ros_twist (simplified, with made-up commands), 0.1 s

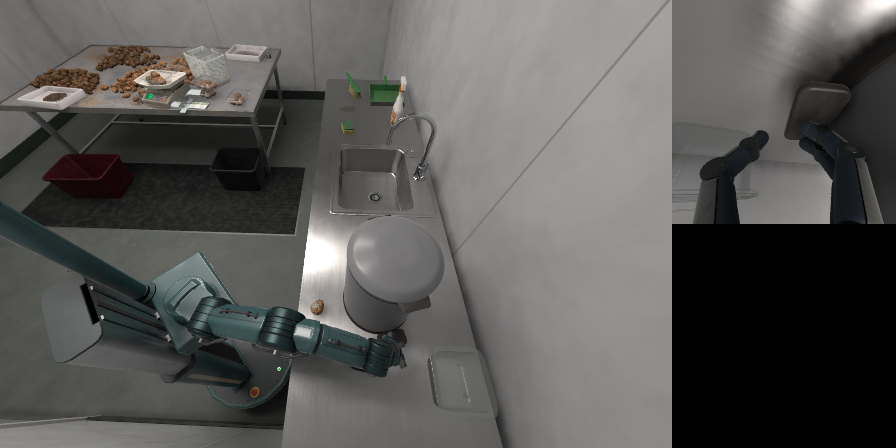R 452 -537 975, 46 -14 -88, 33 94 2, 30, tips 0 -23 122, 10 22 123, -10 22 123. Camera 225 -493 1824, 40 42 -82, 73 -68 0

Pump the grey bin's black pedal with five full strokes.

twist: {linear: {x: 0.000, y: 0.004, z: -0.054}, angular: {x: 0.00, y: 0.00, z: 0.00}}
gripper: {position: 0.031}
thumb: {thumb_x: 0.000, thumb_y: 0.000, thumb_z: 0.000}
index: {index_x: 0.000, index_y: 0.000, index_z: 0.000}
middle: {middle_x: 0.000, middle_y: 0.000, middle_z: 0.000}
